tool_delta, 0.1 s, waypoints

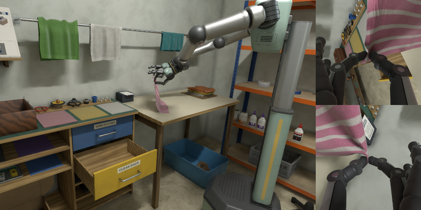R -8 277 1791, -81 58 3, -58 -81 5, 0, tips 0 -10 144, 23 78 145, 0 6 145, -23 78 145. L 6 280 1517, -79 58 18, 59 81 0, 0, tips 0 10 145, 23 -82 143, 0 -8 146, -23 -82 143. Base. Camera 1286, 2 29 96, 100 -6 0

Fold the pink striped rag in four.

R499463526t500510495i500500499m500487493r500501500 L495536526t500495498i500500500m500506497r500501500 B500500500
